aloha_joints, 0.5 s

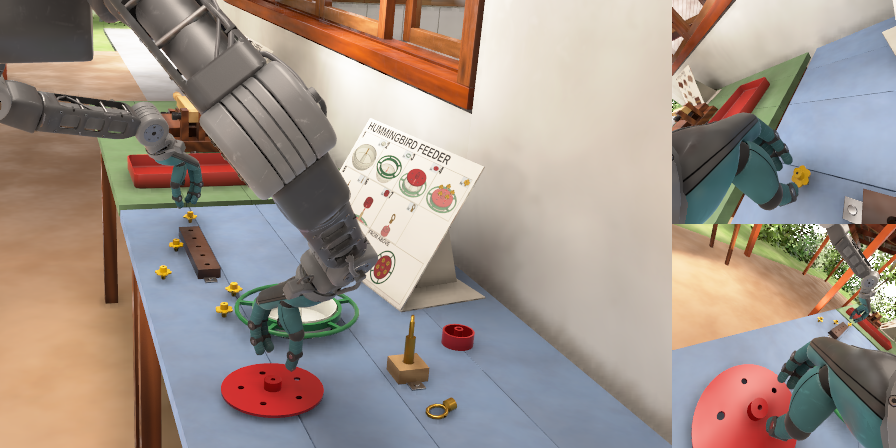R joints 16 64 -65 101 96 -43 -88, 287 -245 59, 0 2 -100, -16 99 2, 45, tips 15 16 124, 24 77 125, 6 77 125, -10 40 66. L joints -9 29 4 85 9 -44 34, 468 495 55, 3 1 -100, -87 -49 -3, 24, tips 16 -28 124, 23 -67 125, 6 -67 125, -10 -41 65. Torso joints 551. Base. Camera -281 -1199 640, 54 78 -32, 83 -55 6
[-0.155, 0.498, 0.068, 1.490, 0.151, -0.774, 0.594, 0.25, 0.016, -0.028, 0.124, 0.023, -0.067, 0.125, 0.006, -0.067, 0.125, -0.010, -0.041, 0.065, 0.279, 1.110, -1.127, 1.771, 1.684, -0.744, -1.540, 0.47, 0.015, 0.016, 0.124, 0.024, 0.077, 0.125, 0.006, 0.077, 0.125, -0.010, 0.040, 0.066, 0.551, 0.000, 0.000, 0.000]

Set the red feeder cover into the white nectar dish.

[-0.145, 0.492, 0.069, 1.474, 0.139, -0.767, 0.600, 0.33, 0.015, -0.023, 0.124, 0.023, -0.070, 0.126, 0.006, -0.070, 0.125, -0.010, -0.041, 0.067, 0.267, 1.120, -1.122, 1.747, 1.737, -0.808, -1.691, 0.47, 0.015, 0.017, 0.124, 0.024, 0.076, 0.125, 0.006, 0.077, 0.125, -0.010, 0.040, 0.065, 0.551, 0.000, 0.000, 0.000]
